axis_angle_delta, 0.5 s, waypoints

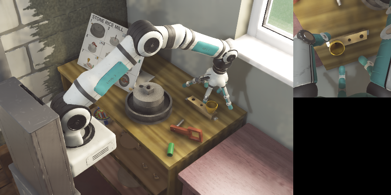R 688 -134 141, -2 19 -98, 95 31 4, 87, tips 0 -52 146, 113 -37 129, 30 42 146, -31 42 147, -111 -36 131. Base. Camera -381 -832 1199, 53 54 -66, 72 -70 0

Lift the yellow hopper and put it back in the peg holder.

position: 1.7 -1.3 -3.8; rotation: 0.67 -0.28 0.69 2.2; gripper: 8.8; thumb: 0.0 0.0 0.0; index: 0.0 0.0 0.0; middle: 0.0 0.0 0.0; ring: 0.0 0.1 0.0; little: -0.2 -0.1 -0.2
base: 0.0 0.0 0.0
